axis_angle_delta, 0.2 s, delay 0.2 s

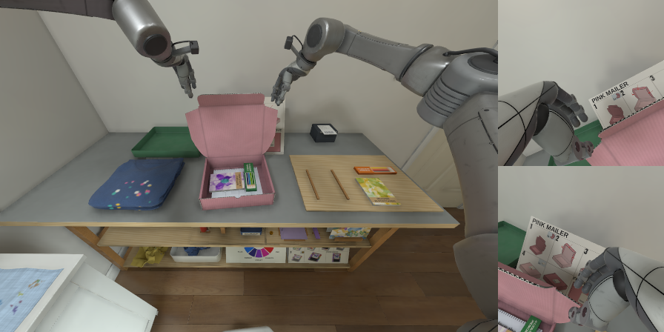R 790 -168 327, -9 34 -94, 100 3 -8, 31, tips 15 27 134, 25 74 135, 6 75 136, -11 75 131. L 758 142 381, 33 -8 -94, -94 -7 -32, 32, tips 15 -27 134, 25 -75 135, 7 -75 135, -11 -75 131. Base. Head -5 39. Camera 142 -7 538, 77 -6 -63, -8 -100 0

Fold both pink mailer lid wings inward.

right position: -0.1 0.0 0.0; rotation: 0.65 0.76 0.04 0.1; gripper: 3.2; thumb: 0.0 0.0 0.0; index: 0.0 0.0 0.0; middle: 0.0 0.0 0.0; ring: 0.0 0.0 0.0
left position: 2.0 3.6 -3.5; rotation: -0.60 0.77 -0.24 21.9; gripper: 3.2; thumb: 0.0 0.1 0.0; index: -0.1 0.0 0.0; middle: 0.0 0.0 0.0; ring: 0.0 0.0 0.0
base: 0.0 0.0 0.0
